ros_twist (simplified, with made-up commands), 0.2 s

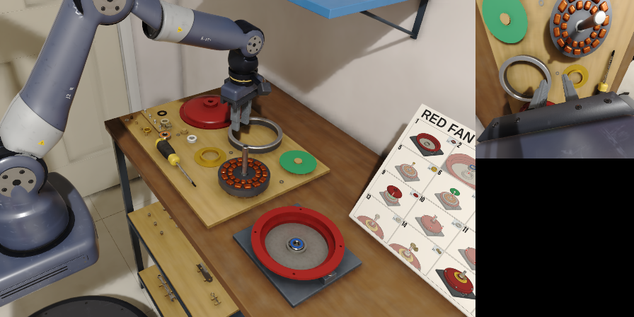R 586 -13 123, -1 0 -100, -95 -30 0, 30. Base. Camera 52 -738 715, 46 63 -62, 82 -57 3

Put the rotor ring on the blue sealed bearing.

twist: {linear: {x: 0.061, y: 0.084, z: -0.164}, angular: {x: 0.00, y: -0.01, z: 0.04}}
gripper: {position: 0.030}
cmd_vel: {linear: {x: 0.000, y: 0.000}, angular: {z: 0.00}}
